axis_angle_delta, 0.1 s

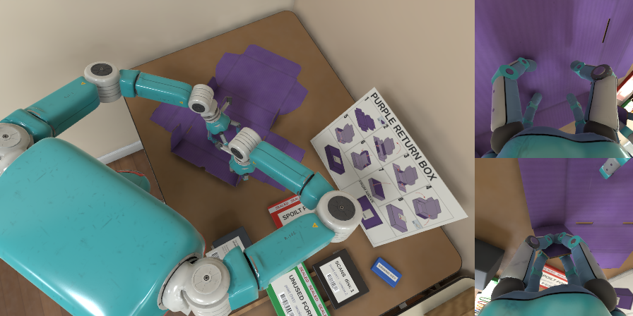R 365 -158 76, -6 -1 -100, 72 -69 -4, 2, tips 0 -7 124, 7 0 123, 0 9 123, -9 0 123. L 460 -38 27, 1 -41 -91, 71 -64 30, 68, tips 0 42 123, 42 0 123, 0 -40 123, -41 0 123. Base. Camera 122 -297 1018, 28 18 -94, 53 -85 -1

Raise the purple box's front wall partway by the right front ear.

right position: 2.9 0.2 -0.1; rotation: -0.02 1.00 0.00 5.9; gripper: 0.0; thumb: 0.0 1.4 -0.9; index: -1.6 0.0 -1.1; middle: -0.1 -1.6 -0.9; ring: 1.7 0.0 -1.0
left position: -0.3 0.2 -1.4; rotation: -0.53 0.80 0.28 0.9; gripper: 7.7; thumb: 0.0 0.0 0.0; index: 1.0 0.0 0.1; middle: 0.0 -0.8 0.1; ring: 0.0 0.0 0.0
base: 0.0 0.0 0.0
